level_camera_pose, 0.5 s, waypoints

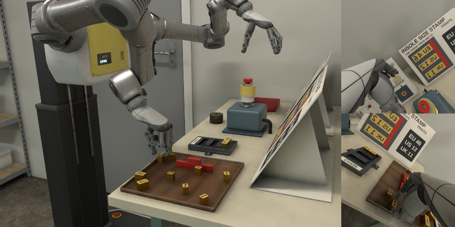R -48 394 953, 0 100 0, 86 0 -51, 13, tips 15 30 134, 16 72 136, 7 47 80, -11 44 71. L 322 131 1255, 0 100 0, -88 0 47, 104, tips 9 10 133, 25 -112 135, 6 -113 135, -11 -113 131. Base. Camera 435, -1 28 96, 100 4 0
R488598488500600500586500449013t500500500i500500500m500500500r500500500 L581533564500600500412500547104t500500500i500500500m500500500r500500500 B500500500

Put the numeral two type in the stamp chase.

R488601488500600500586500449004t501505500i501490499m500501500
